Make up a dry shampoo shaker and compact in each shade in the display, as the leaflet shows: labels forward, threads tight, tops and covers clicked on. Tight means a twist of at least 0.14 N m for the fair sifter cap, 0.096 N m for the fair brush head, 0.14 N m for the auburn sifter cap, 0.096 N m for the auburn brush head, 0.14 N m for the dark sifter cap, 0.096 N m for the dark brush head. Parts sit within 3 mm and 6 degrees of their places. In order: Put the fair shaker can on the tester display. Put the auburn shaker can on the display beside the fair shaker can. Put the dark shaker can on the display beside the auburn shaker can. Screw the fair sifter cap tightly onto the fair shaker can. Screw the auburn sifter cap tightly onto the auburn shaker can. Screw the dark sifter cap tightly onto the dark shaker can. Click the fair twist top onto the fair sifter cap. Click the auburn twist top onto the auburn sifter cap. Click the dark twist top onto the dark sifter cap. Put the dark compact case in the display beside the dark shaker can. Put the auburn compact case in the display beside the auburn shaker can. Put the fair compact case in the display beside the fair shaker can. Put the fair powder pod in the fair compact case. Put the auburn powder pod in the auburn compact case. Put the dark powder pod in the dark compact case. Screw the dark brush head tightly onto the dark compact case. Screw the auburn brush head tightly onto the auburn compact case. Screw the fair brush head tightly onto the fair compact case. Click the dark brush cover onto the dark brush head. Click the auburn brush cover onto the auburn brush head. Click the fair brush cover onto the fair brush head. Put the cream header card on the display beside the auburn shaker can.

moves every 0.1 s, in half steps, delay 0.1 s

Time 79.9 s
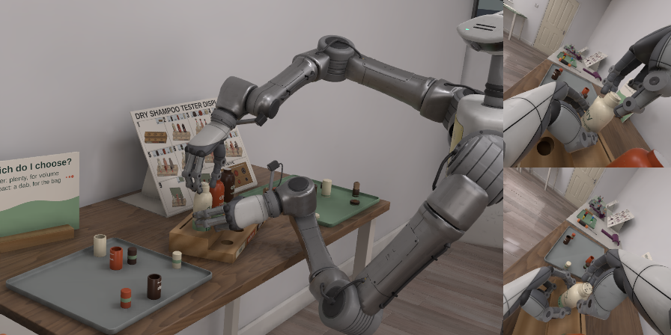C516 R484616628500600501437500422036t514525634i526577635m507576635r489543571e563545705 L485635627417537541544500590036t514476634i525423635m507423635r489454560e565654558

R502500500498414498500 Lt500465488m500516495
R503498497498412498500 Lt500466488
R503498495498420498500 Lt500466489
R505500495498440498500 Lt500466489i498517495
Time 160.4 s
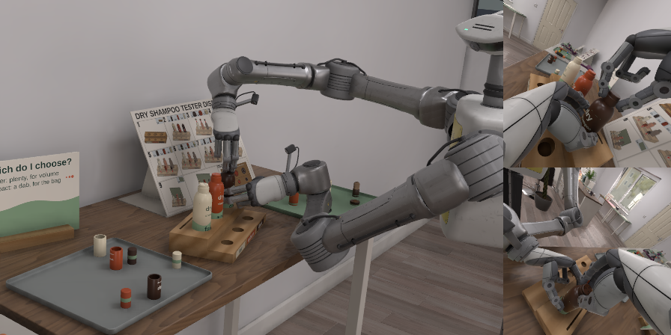C516 R496616670500600500503500400019t516532634i526566635m507568635r489544565e574562725 L497635669417537541544500590038t514476634i526422635m507422635r489453560e551631588

R502498498500600502500t501520494r500501497e558448544 Lt500484496
R503498497500592502500t501520494e544432522 Lt500484496
R501498496500586502500t501520494r500501498 Lt500483496
R503498495500584502500t501520494r500501499 Lt500483496
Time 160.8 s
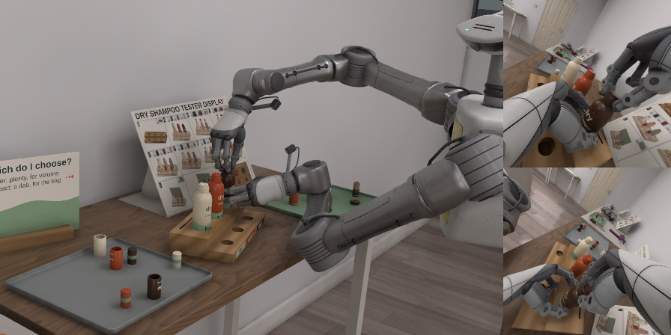C516 R496616670501600501439502420019t516532634i526566635m507568635r489545561e585550733 L498635670417537541544500590038t514476634i526422635m507422635r489453560e551631588

R505498495500584502500t501520494r500501499e510514512 Lt500483497
R503498497499592504500t501520494 Lt500483497
R500500500499602504500t501520494 Lt500483496
R499500496502606502500t501520494 Lt500483496
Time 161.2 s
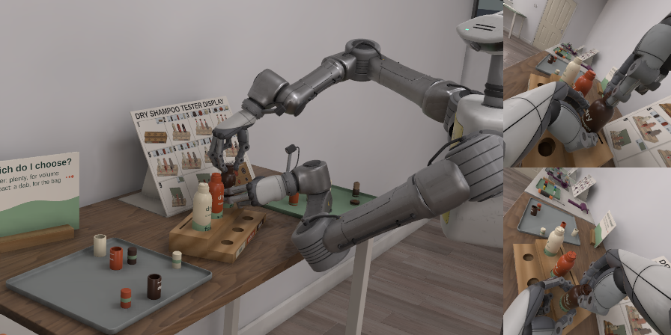C516 R497616670501600500404501471019t516532634i526566635m507568635r489546560e587549735 L498635670417537541544500590038t514477634i526423635m507422635r489453560e551631588

R499498494502608500500t501520494 Lt500483496
R499498496502610500500t501520494 Lt500483496
R498500498502610500500t501520493e429494423 Lt500483496
R500498498502608498500t501520493e430478411 Lt500483496
